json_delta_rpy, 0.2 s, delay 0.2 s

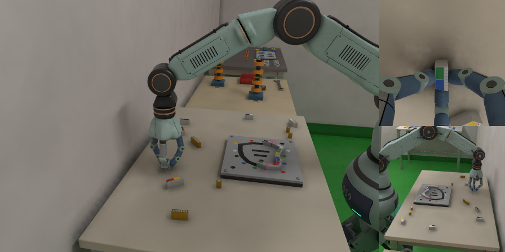R 597 -57 22, -1 0 -100, -76 65 1, 14, tips 0 -16 146, 13 8 146, -12 7 145. Base. Camera 574 731 484, -5 -91 -40, -100 5 0

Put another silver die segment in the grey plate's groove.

{"arm": {"position": {"x": -0.7, "y": -0.2, "z": 9.2}, "rotation": {"roll": -0.1, "pitch": -0.2, "yaw": -0.3}, "grip": 0.00, "index": {"index_x": 1.3, "index_y": 0.4, "index_z": 0.8}, "middle": {"middle_x": -1.2, "middle_y": 0.8, "middle_z": 0.7}}}
